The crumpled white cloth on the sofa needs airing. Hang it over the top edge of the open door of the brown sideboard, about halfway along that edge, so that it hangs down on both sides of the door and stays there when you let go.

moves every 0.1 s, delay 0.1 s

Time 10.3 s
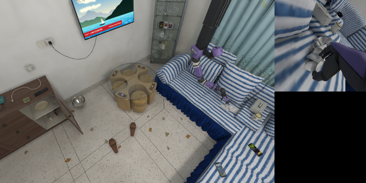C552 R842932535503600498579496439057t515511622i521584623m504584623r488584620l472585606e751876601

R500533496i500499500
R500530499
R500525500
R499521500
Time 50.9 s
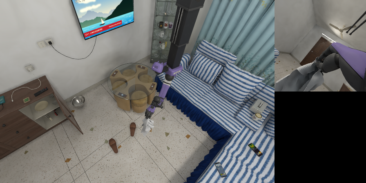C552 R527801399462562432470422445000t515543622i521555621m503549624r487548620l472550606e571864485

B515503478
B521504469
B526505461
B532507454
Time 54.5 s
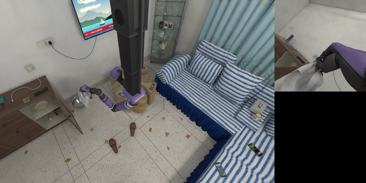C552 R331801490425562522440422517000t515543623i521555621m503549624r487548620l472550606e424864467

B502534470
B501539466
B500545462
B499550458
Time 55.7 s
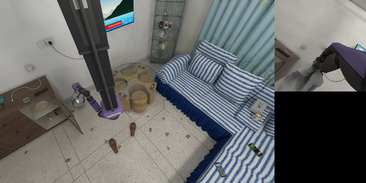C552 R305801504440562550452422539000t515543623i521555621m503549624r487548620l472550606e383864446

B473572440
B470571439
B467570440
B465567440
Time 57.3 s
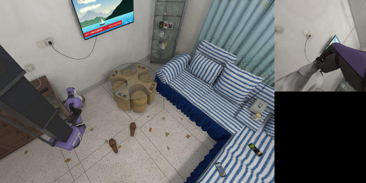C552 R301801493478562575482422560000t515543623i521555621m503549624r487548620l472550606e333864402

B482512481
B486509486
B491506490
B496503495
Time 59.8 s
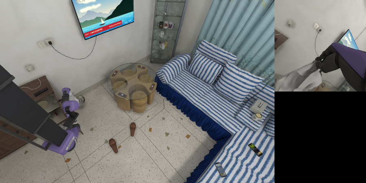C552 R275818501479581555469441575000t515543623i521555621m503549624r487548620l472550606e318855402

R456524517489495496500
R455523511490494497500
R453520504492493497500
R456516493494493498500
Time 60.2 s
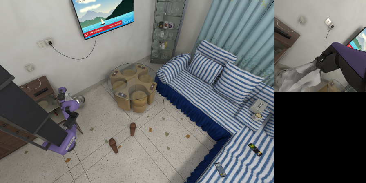C552 R258827505480588542461453579000t515543623i521555621m503549624r487548620l472550606e311846406

R458510483497493499500
R460506475500493500500
R462504472501493501500
R464504471501493501500
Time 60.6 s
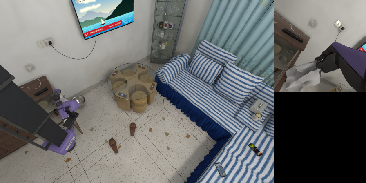C552 R241831498477590537452457576000t515543623i521555621m503549624r487548620l472550606e304846402

R465506471500493501500
R465511471499493500500
R465514472498493499500
R467519474497493497500
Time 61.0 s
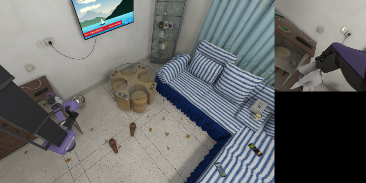C552 R226834485473590534445457571000t515543623i521555621m503549624r487548620l472550606e299849396

R469524476496494496500
R472529478496495496500
R474533480496495497500
R479537483497496498500
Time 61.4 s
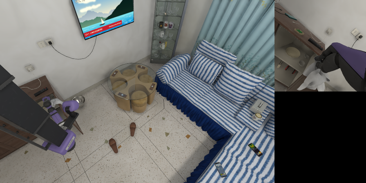C552 R214845476476593527437463569000t515543623i521555621m503549624r487548620l472550606e295850392

R483541486498497499500
R488544490499498500500
R492545493500498500500
R498542498
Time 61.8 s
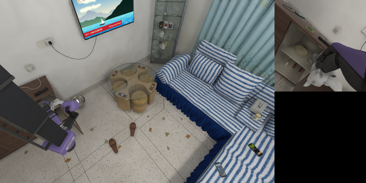C552 R207862470476594524434466567000t515543623i521555621m503549624r487548620l472550606e296855387

R502540501
R506536504500501501500
R508534507500502501500
R509529508500502500500
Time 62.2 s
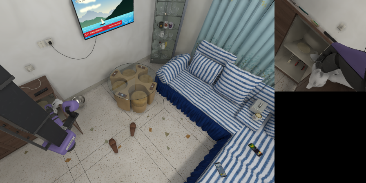C552 R208878471476594524434466567000t515543623i521555621m503549624r487548620l472550606e299860385

R509524508500502500500
R507516506
R505511503500501500500
R502505501
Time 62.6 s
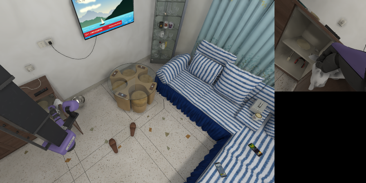C552 R211887474476594525435466568000t515543623i521555621m503549624r487548620l472550606e301861385

hold
hold
hold
hold
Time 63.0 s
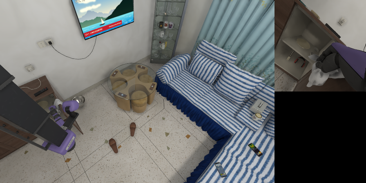C552 R212888474476594525436466568000t515543623i521555621m503549624r487548620l472550606e301861385

hold
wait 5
Rt502518491i499488495m501494496r500501500l501500500
R500501500t501502497i500501500m500509501r500509501l497510502
Rt500478501i500522503m499528501r499531502l497528502
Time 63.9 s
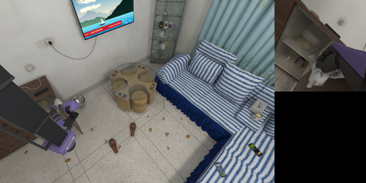C552 R212888474476594525436466568000t515542622i521555621m503551624r487550620l472551606e301861385

R500502500t500464500i500529502m500537499r498537501l499536499
Rt500463500i500532500m501527498r500531498l502527497
Rt500478499i500518499m502516498r502515497l502514497
R500501500t500492499m501507499r502507498l502507498
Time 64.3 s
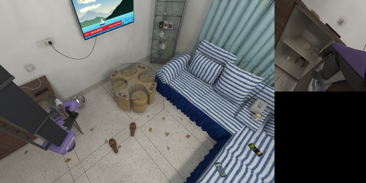C552 R212889474476594525436466568068t515505622i521589623m504587623r487589620l471587605e301861385

R500502500
Rl501503499
R501501500
R500501500
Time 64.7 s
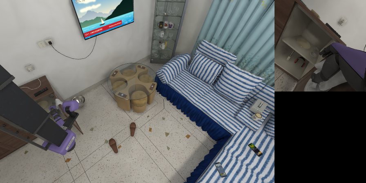C552 R212889474476594525436466568071t515505622i521590623m504590623r488591619l472591604e301862385

R500501500
R500499499
R500495498
R500491496
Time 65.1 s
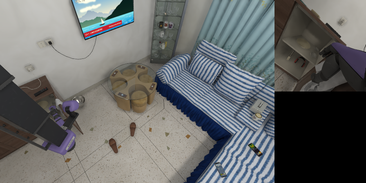C552 R212889473476594525436466568071t515505622i521590623m504590623r488591619l472591604e301862384

R499486494
R499482492
R499479491
R500478489501500500500
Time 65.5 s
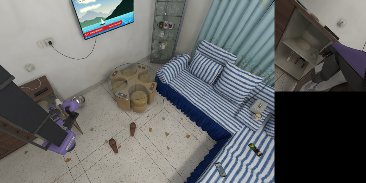C552 R212882471476594525436466568071t515505622i521590623m504590623r488591619l472591604e301863383

R500477486
R502475482501499501500
R502472478502498502500
R504471473503497503500
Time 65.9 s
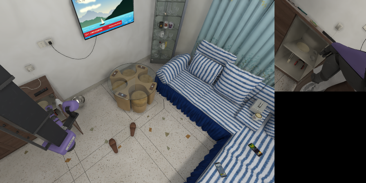C552 R212871463474593527435463567071t515505622i521590623m504590623r488591619l472591604e301865380

R505470469503496504500
R506470467504495504500
R506471467504496504500
R505473469503496504500
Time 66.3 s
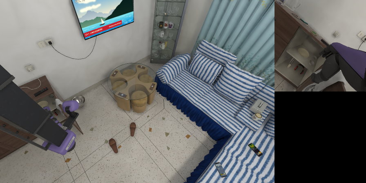C552 R214859450467590530434456561071t515505622i521590623m504590623r488591619l472591604e304870374

R504477474503496503500
R503484482502497502500
R502490489
R501495495500499501500
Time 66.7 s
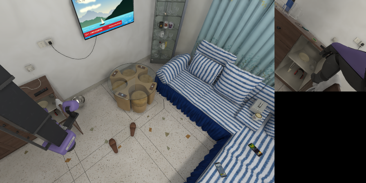C552 R216851442463587531433451557071t515505622i521590623m504590623r488591619l472591604e305872371

hold
R500500500500500500500
hold
hold
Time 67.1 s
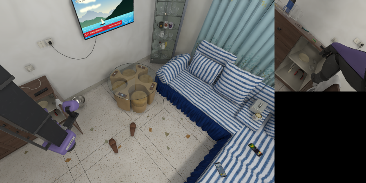C552 R216851441463587531433451556071t515505622i521590623m504590623r488591619l472591604e305873371

hold
hold
hold
hold
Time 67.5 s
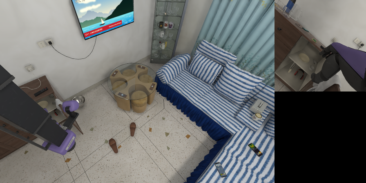C552 R216851441463587531433451556071t515505622i521590623m504590623r488591619l472591604e305873371

hold
hold
hold
hold
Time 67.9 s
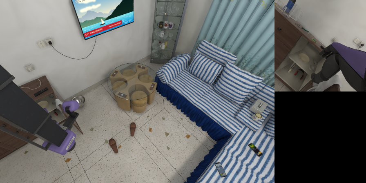C552 R216851441463587531433451556071t515505622i521590623m504590623r488591619l472591604e305873371

hold
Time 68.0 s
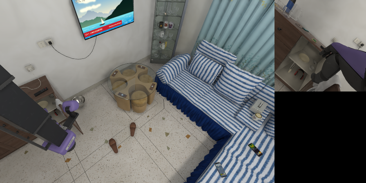C552 R216851441463587531433451556071t515505622i521590623m504590623r488591619l472591604e305873371

hold
hold
hold
hold
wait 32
done
